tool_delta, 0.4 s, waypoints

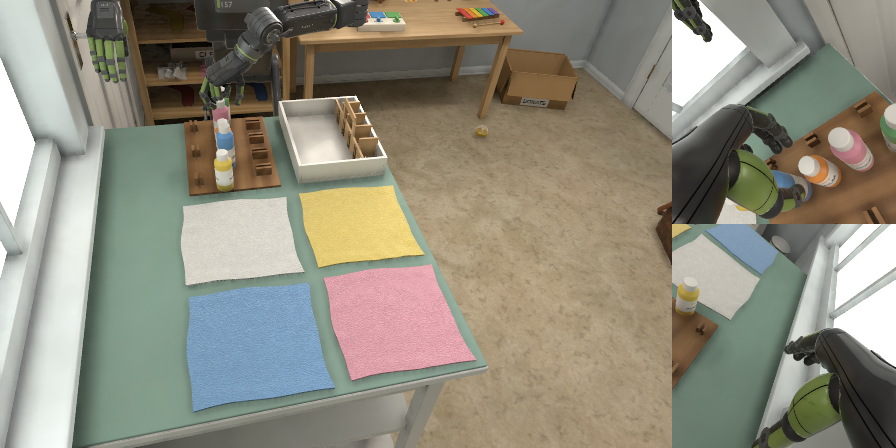R -456 620 1127, 0 100 0, 18 0 -98, 96, tips 15 -12 123, 21 106 124, 4 106 125, -13 107 122, -28 104 102. L -228 717 1147, 1 100 0, 96 0 27, 43, tips 15 -18 124, 23 -76 125, 6 -76 125, -10 -40 66, -21 -40 59. Base. Camera 1682, 5 70 71, 100 -7 0

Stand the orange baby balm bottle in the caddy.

R500500500t500500500 L503489516501500503500t500499500i500501500m500501500r500500500l500500500 B500500500
